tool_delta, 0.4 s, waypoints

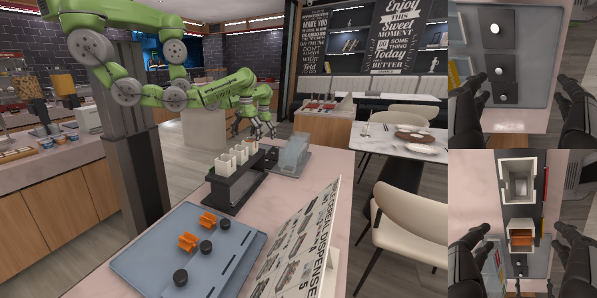R 97 316 899, 3 100 -1, -84 3 53, 107, tips 19 -62 147, 18 61 147, -18 61 147, -18 -62 147. L 225 410 1170, 0 100 0, -85 0 53, 118, tips 18 66 147, 18 -67 147, -18 -67 147, -18 67 147. Base. Camera 559, -1 39 92, 100 3 0

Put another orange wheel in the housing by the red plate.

R649497505498501500499t500500500i500500500m500501500r500499500 L501500500500500500501t500501500i500500500m500500500r500500500 B500500500
